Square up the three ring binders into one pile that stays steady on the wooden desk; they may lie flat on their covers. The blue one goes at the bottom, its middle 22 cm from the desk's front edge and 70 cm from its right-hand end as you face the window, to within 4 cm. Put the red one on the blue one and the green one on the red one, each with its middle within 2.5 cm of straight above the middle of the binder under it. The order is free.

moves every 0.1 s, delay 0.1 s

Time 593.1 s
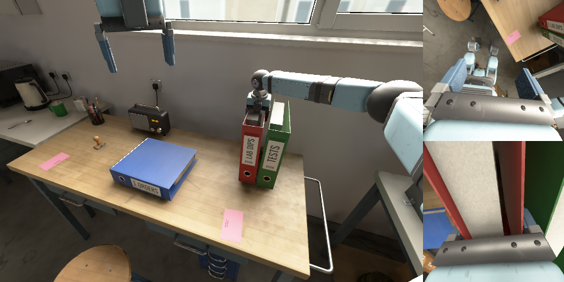C536 R553606437507599512595497469072e609547352 L468524344500600500590500543094e393502281

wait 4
R493489502
R486479503500501501500
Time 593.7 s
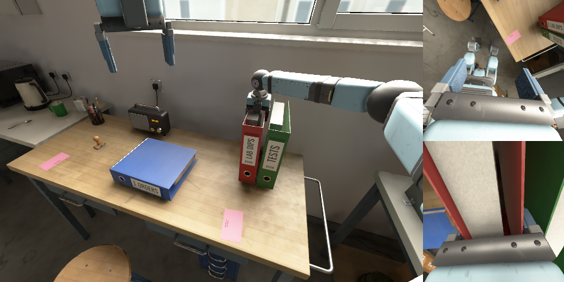C536 R553606437508599512595497469072e609547352 L468524344500600500590500543094e393502281

R475468501501501504500
R466463497503500507500
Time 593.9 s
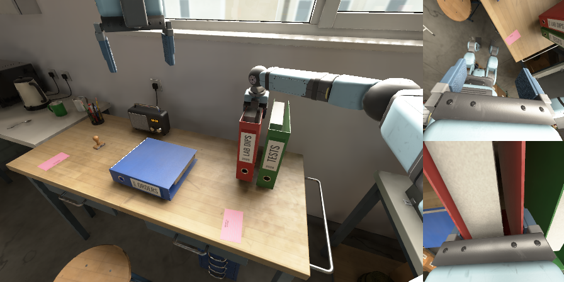C537 R549602437507599512595498468072e607546352 L468524344500600500590500543094e393501280

R458461493504500510500
R454466490503501513500e493492503
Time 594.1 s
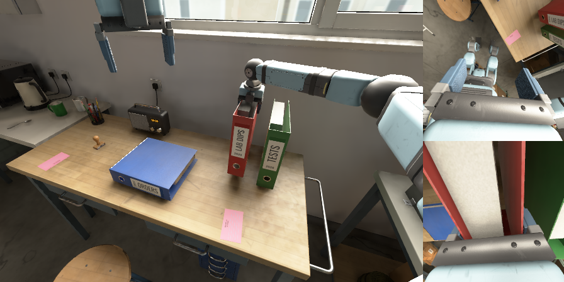C537 R541594437500599516595505468072e606544353 L468524344500600500590500543094e393502281

R451475489503501515500e493495503
R449483488504501515500e492501503
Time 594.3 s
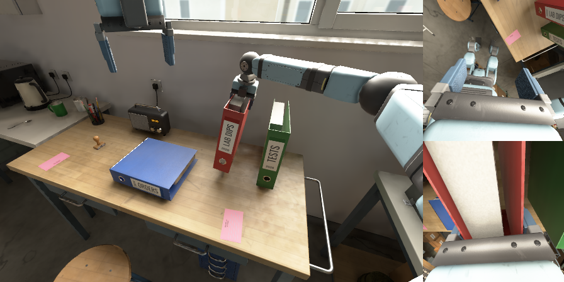C536 R530588435490598518593516467072e604543354 L468524344500600500590500543094e393501281

R448488487505501515500e493506502
R447491486505500517500e491509503
